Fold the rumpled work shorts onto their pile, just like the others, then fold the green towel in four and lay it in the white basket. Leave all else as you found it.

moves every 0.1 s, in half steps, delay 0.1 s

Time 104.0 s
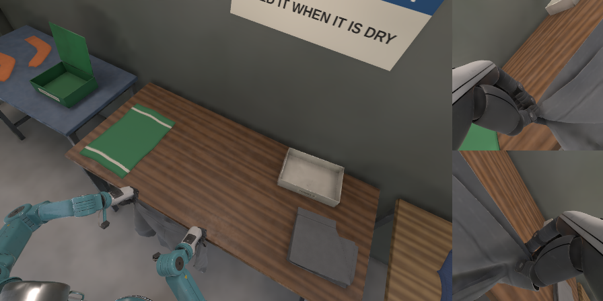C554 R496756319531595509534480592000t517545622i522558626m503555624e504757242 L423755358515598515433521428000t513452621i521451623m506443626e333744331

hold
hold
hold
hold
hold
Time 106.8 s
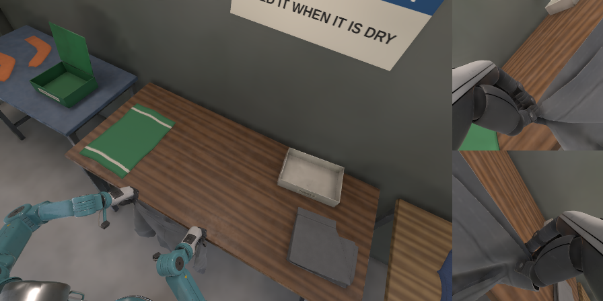C554 R496756319531595509534480592000t517545622i522558626m503555624e504757242 L423756358515598515433521428000t513452621i521451623m506443626e333744331

hold
hold
hold
hold
hold
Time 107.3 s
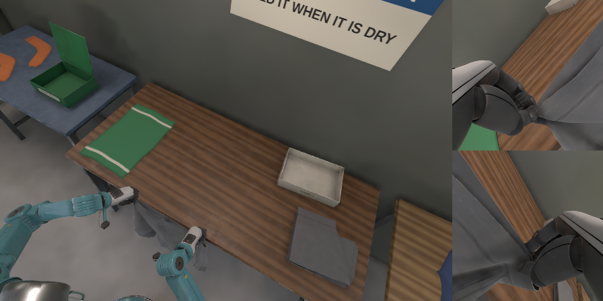C554 R496756319531595509534480592000t517545622i522558626m503555624e504757242 L423756358515598515433521428000t513452621i521451623m506443626e333744331

R511510515497500501500 L506510516499500502500
R519518532495500502500 L516518533498500506500
R523524542495500502500 L521524544495498507500
R523524542495502502500 L521524542496498505500
R522522540495502502500 L520524541496498505500
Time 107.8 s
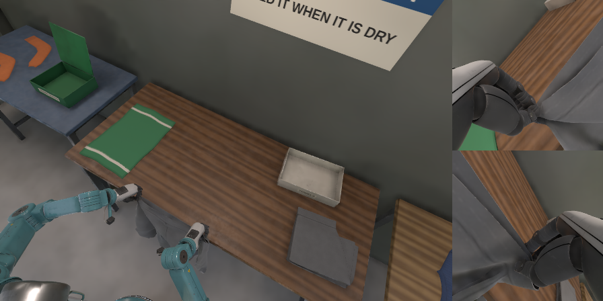C554 R499759324530595506534483592000t517545622i522558626m503554624e504757245 L426759364512598513433518428000t513452621i521451623m506443626e337744332

R525522539495500502500 L520524541496500505500
R524524541495500502500 L521524542496500505500
R524524541494502504500 L521524542496498505500
R524522541495502502500 L520524541495498507500
R524522541495500502500 L519524543
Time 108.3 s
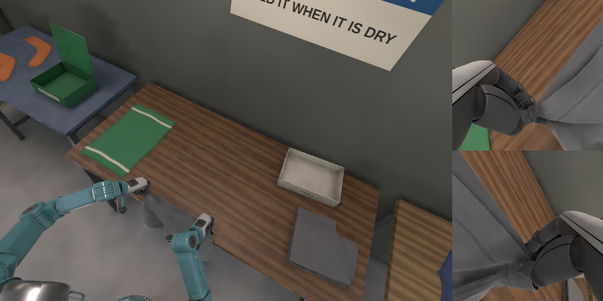C554 R504765335528596500536489592000t517545622i522558626m503554624e502754250 L432765374509599509434512426000t513452621i521451623m506443626e344744334

R524524541495500502500 L520524541498500506500
R524524541495502502500 L521522542496498505500
R524524541497502503500 L521524542495498507500
R524524541497502503500 L521524544496498505500
R524524541495500502500 L519524543496498505500
